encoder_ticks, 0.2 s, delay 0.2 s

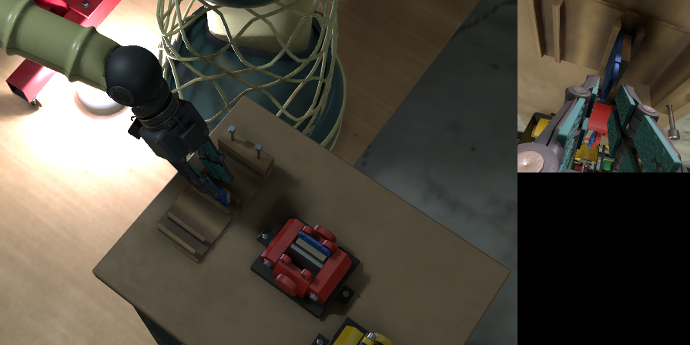R joints 114 34 71 122 91 44 -155, 628 98 96, 22 51 -83, -92 40 0, 21. Torso joints 536. Camera 1081 286 1226, -39 -9 -92, -22 97 -1
3347,2429,2859,3438,3082,2545,279,21,536

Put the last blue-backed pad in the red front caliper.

3344,2423,2857,3435,3073,2542,286,21,536
